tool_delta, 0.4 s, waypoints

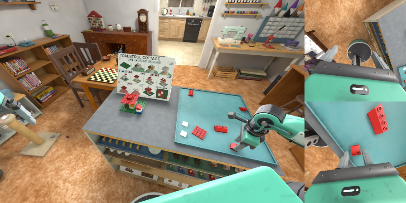R 413 516 249, 0 100 0, 55 0 84, 43. L -449 296 189, 0 100 -1, 81 0 58, 110. Base. Camera 561, 0 68 73, 100 0 0

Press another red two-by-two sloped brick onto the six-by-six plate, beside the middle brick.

R500500521500500500500 L500500500 B500500500
